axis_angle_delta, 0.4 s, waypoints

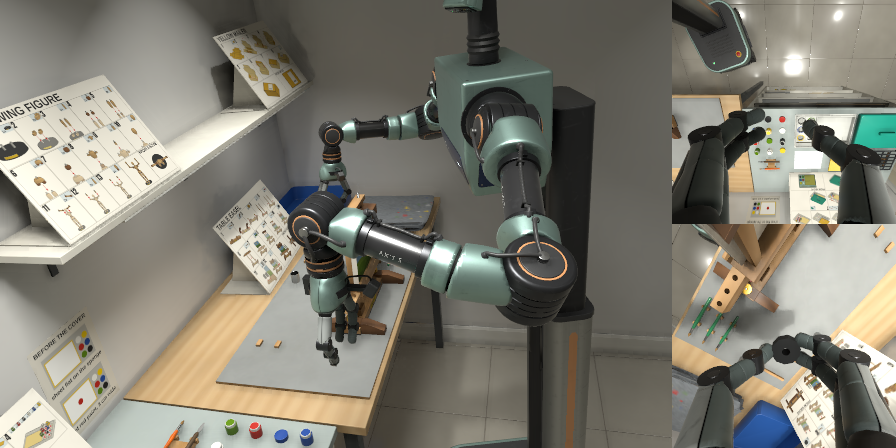R 439 -460 288, 10 7 -99, 91 40 12, 21, tips 0 -19 145, 12 20 146, -12 19 146. L 409 433 417, 0 1 -100, 35 94 1, 41, tips 0 29 145, 12 -29 147, -12 -28 146. Base. Camera 329 1182 992, 6 -90 -42, -99 0 -15

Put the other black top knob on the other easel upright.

right position: -3.2 5.3 7.0; rotation: -0.19 0.21 0.96 11.5; gripper: 0.6; thumb: 0.0 1.5 -0.6; index: 0.0 -1.2 -0.4; middle: 0.0 -1.1 -0.4
left position: 0.0 0.0 0.0; gripper: 4.1; thumb: 0.0 0.0 0.0; index: 0.0 0.0 0.0; middle: 0.0 0.0 0.0
base: 0.0 0.0 0.0
